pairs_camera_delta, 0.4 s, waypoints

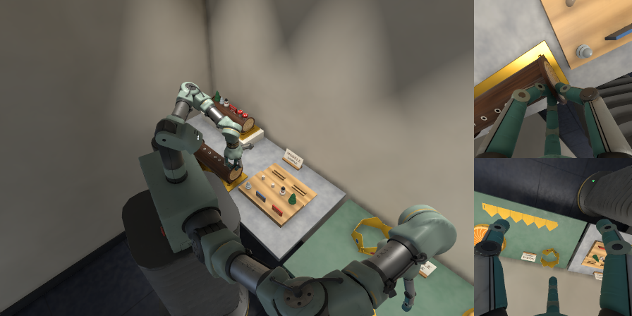R 365 299 709, 1 68 73, -45 -65 61, 142, tips 0 -82 147, 71 41 147, -71 41 147. L -12 45 1414, 4 71 70, 70 48 -53, 2, tips 0 12 147, 6 -5 146, -5 -5 146. Base. Camera 1193, -1 -68 -73

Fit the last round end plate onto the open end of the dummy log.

R: position x=+0 y=+0 z=+0 rotation rx=+0.1 ry=+0.0 rz=+0.0 | L: position x=-4 y=+3 z=+9 rotation rx=+3.1 ry=-2.5 rz=+1.6 grip=-1 thumb thumb_x=+0 thumb_y=-15 thumb_z=-8 index index_x=-14 index_y=+10 index_z=-10 middle middle_x=+16 middle_y=+11 middle_z=-12 | base forward=+0 left=+0 turn_left=+0.0
